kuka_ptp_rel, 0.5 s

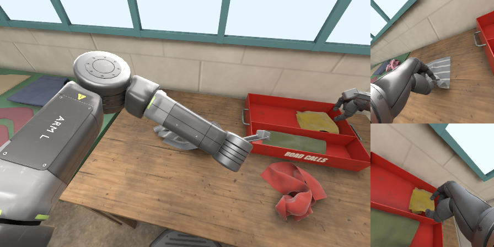R joints 109 80 -113 93 -122 44 -132, 536 -528 977, 20 -6 -98, 93 -31 21, 17, tips 15 24 124, 15 69 125, 7 44 75, -10 40 66, -21 39 59. L joints 99 -3 -111 106 51 -96 137, 423 -72 912, 21 -5 -98, -92 -36 -18, 0, tips 15 -41 122, 17 -55 124, 6 -45 63, -11 -43 56, -22 -42 51. Torso joints 291. Base. Head 4 46. Camera 92 2 1379, 66 5 -75, 7 -100 -1

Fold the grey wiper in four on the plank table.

R: PTP_REL {A1 0.05, A2 0.01, A3 0.03, A4 0.06, A5 -0.01, A6 0.08, A7 0.00}
R: GRIP(17.7)
L: PTP_REL {A1 -12.68, A2 -5.78, A3 2.92, A4 -6.98, A5 -6.33, A6 -12.21, A7 -0.30}
